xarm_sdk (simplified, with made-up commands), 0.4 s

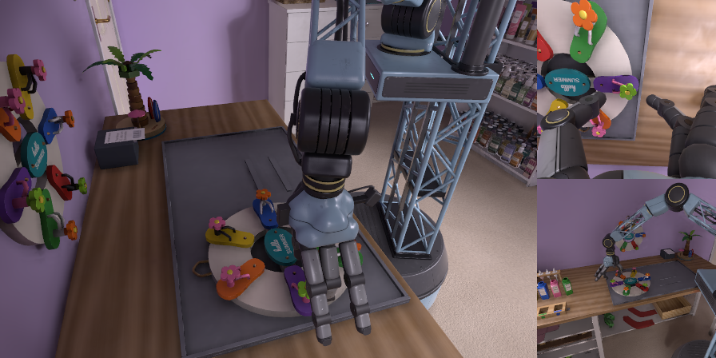R 365 748 112, 2 0 -100, -34 94 -1, 69, tips 0 -47 176, 30 124 158, 0 45 178, -30 122 159. Camera 417 1153 579, 5 -82 -57, -100 -6 1
arm.set_servo_cartesian([365.1, 748.2, 111.8, -179.7, 1.0, -160.4])
arm.set_gripper_position(384)
arm.move_thumb(0.0, -47.3, 175.6)
arm.move_index(30.3, 123.6, 158.0)
arm.move_middle(0.0, 44.8, 178.1)
arm.move_ring(-30.3, 122.4, 158.7)

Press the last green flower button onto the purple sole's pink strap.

arm.set_servo_cartesian([355.7, 705.6, 183.1, -179.3, 0.7, -160.3])
arm.set_gripper_position(446)
arm.move_thumb(0.0, -53.3, 175.5)
arm.move_index(30.3, 124.6, 157.8)
arm.move_middle(0.0, 50.4, 178.0)
arm.move_ring(-30.3, 124.6, 157.5)
